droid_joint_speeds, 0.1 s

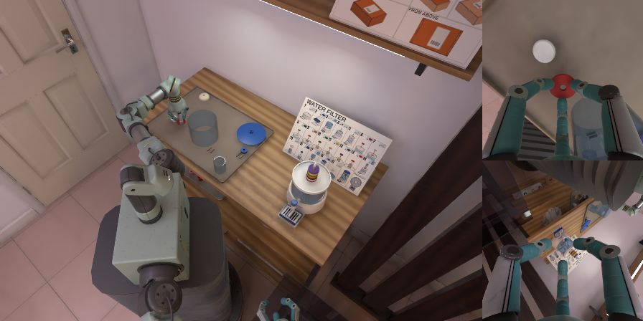R joints 59 78 -41 119 -75 91 103, 355 -248 299, -1 76 -64, -1 64 76, 40, tips 0 -28 147, 24 14 147, -24 14 147. L joints 108 127 -106 76 -133 104 -37, 19 757 59, 0 1 -100, 71 70 0, 32, tips 0 23 147, 22 -12 147, -20 -12 147. Torso joints 343. Base. Camera 254 -421 1268, 4 59 -81, 100 -9 -2

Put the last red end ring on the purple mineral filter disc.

[0.02, -0.01, 0.00, 0.00, -0.01, 0.02, 0.01, 0.72, 0.000, 0.000, 0.000, 0.000, 0.000, 0.000, 0.000, 0.000, 0.000, -0.52, -0.04, 0.69, 0.32, 0.00, 0.51, 0.02, 0.88, 0.000, 0.000, 0.000, 0.000, 0.000, 0.000, 0.000, 0.000, 0.000, -0.004, 0.000, 0.000, 0.00]
